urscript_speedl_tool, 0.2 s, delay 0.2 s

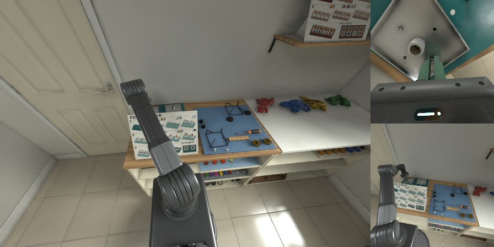R -342 687 810, 0 100 0, -43 0 -90, 7. Base. Head -6 46. Camera 759, 0 72 69, 100 0 0

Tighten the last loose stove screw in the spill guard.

speedl(in_tool([0.000, 0.000, 0.000, -0.01, -0.01, 2.17]), a=5)
rq_move(255)
set_base([0.000, 0.000, 0.00])
set_head([0.00, 0.00])
